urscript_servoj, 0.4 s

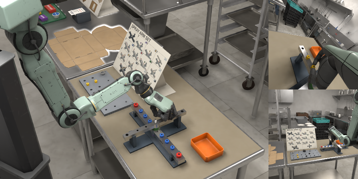R joints 27 5 96 -34 -79 58, 487 -323 94, 1 -7 -100, 10 -99 7, 5, tips 22 39 128, 24 72 131, 8 54 76, -13 52 67. Torso joints 829. Base. Camera -636 -864 1265, 66 42 -62, 50 -86 -4
servoj([0.4629, 0.0910, 1.6825, -0.6019, -1.3715, 1.0046])
rq_move(244)
set_thumb([0.022, 0.039, 0.128])
set_index([0.024, 0.072, 0.131])
set_middle([0.008, 0.054, 0.076])
set_ring([-0.013, 0.052, 0.067])
set_torso([0.829])
set_base([0.000, 0.000, 0.0000])

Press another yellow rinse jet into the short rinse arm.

servoj([0.3373, 0.0648, 1.7915, -0.6117, -1.4655, 0.9983])
rq_move(237)
set_thumb([0.022, 0.037, 0.128])
set_index([0.024, 0.076, 0.130])
set_middle([0.008, 0.053, 0.082])
set_ring([-0.013, 0.050, 0.072])
set_base([0.000, 0.000, 0.0004])
